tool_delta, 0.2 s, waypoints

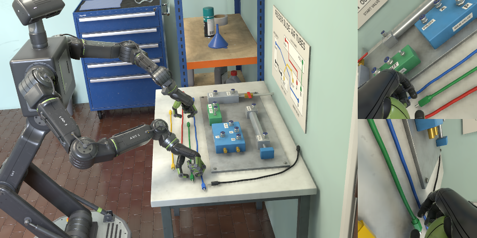R -27 978 1421, 6 80 -60, 99 1 11, 12, tips 17 28 107, 18 66 108, 6 43 74, -10 42 64, -22 39 58. L -49 943 1845, -9 100 -1, -100 -9 -2, 11, tips 17 -28 106, 17 -66 108, 6 -44 74, -10 -40 66, -21 -39 60. Base. Camera 1802, -4 46 89, 100 8 0

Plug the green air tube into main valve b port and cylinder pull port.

R497500497500503500501t500500500i500500500m500500500r500500500l500500501 L500500500500500500499t500500501i500500500m500500500r500500500l500500500 B500500500
